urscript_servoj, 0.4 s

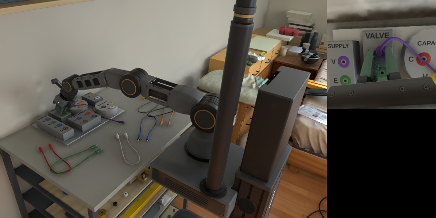R joints -9 76 35 0 37 1, 792 117 65, 53 8 -84, 15 -99 0, 17. Torso joints 518. Base. Camera -283 806 772, 48 -72 -50, -82 -58 4
servoj([-0.1592, 1.3181, 0.6055, -0.0076, 0.6494, 0.0144])
rq_move(209)
set_torso([0.518])
set_base([0.000, 0.000, 0.0000])

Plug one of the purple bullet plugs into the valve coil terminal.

servoj([-0.1572, 1.3452, 0.5002, -0.0066, 0.7730, 0.0108])
